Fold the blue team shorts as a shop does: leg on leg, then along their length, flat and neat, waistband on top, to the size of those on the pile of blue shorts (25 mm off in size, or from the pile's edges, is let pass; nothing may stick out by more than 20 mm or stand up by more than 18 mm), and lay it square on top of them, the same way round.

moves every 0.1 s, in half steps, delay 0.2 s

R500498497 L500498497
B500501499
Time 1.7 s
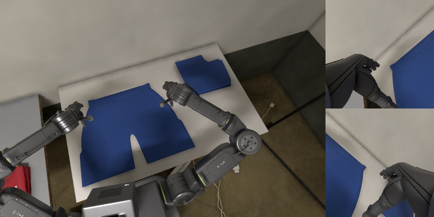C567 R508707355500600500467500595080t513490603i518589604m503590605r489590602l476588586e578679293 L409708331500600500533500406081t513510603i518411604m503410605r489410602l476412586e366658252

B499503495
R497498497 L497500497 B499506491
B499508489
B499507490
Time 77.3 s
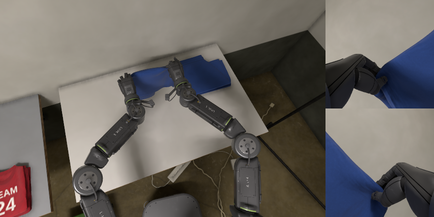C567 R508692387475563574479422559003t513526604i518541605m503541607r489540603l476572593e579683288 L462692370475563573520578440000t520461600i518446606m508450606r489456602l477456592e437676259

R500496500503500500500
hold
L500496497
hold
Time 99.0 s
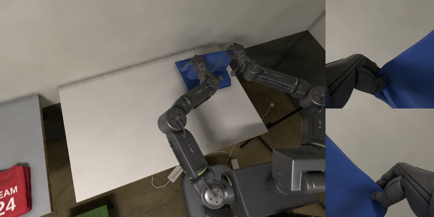C567 R593714429477571567477429567002t513526604i518541605m503541607r489539603l476572593e673693342 L547715411477570567523571434000t520461600i518446606m508450606r489457603l477456592e510682313

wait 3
L500498497500500500500
hold
L499498499
R499496501 L499496501
R497496503 L497496503
R497498506 L495498507501500501500
R497498508503500500500 L495498510
R495498512 L495498512504500502500
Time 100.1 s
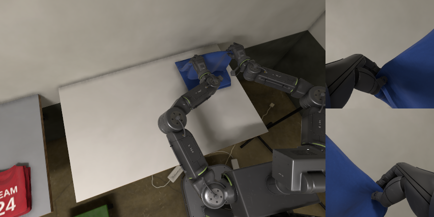C567 R593714429477571567477429567002t513526604i518541605m503541607r489539603l476572593e672692342 L547715412477571567523571433000t520461600i518447606m508450606r489457603l477456592e510682313

R492498515504500502500 L494498514
R492498518504500502500 L492498518504500502500
R492498521506500500500 L492498521504500502500
R492498524507500502500 L492498524506500500500
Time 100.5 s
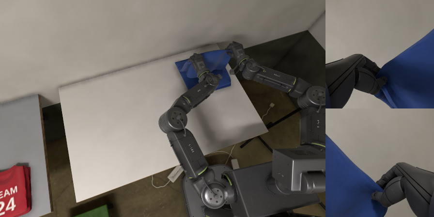C567 R592714432477570568477428566002t513526604i518541605m503541607r489539603l476572593e670693343 L546715414476569568523572434000t520461600i518446606m508450606r489457603l477456592e511683314

R490496525 L490498525507500502500
R489496526506500503500 L489498526e518508511
R489498526507500502500 L489498526506500503500
R492498526507500502500 L490496525507500502500
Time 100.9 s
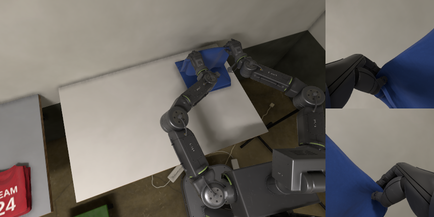C567 R591714436476567570478426563002t513526604i518541605m503541607r489539603l476572593e666696344 L544715419476567570522574436000t520461600i518446606m508450606r489457603l477456592e513685315

R492498526507500502500 L490498525507500502500
R490498525506500503500 L490498525507500502500
R489500526506500503500e459514505 L489500526507500502500
R490498525507500502500e459514505 L490498525507500502500
